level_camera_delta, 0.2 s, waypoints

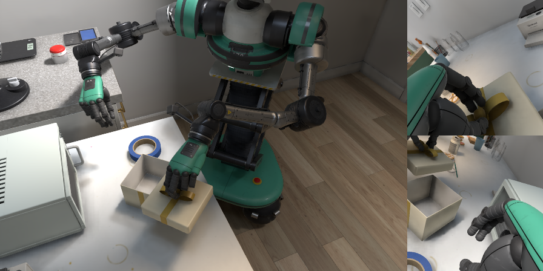R -293 653 750, 29 94 -20, -1 -20 -98, 33, tips 15 23 124, 23 71 125, 7 71 125, -10 40 66, -22 39 60. L -69 659 482, -15 95 -28, 44 32 84, 13, tips 15 -31 124, 24 -60 125, 6 -59 125, -10 -41 58, -21 -40 52. Camera 827, 0 70 72, 100 0 0

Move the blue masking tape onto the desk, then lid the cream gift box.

R500500500500499501499t500500500i500499500m500499500r500500499l500500500 L444501577501490499487t501491498i499504499m500504499r500500500l500500500
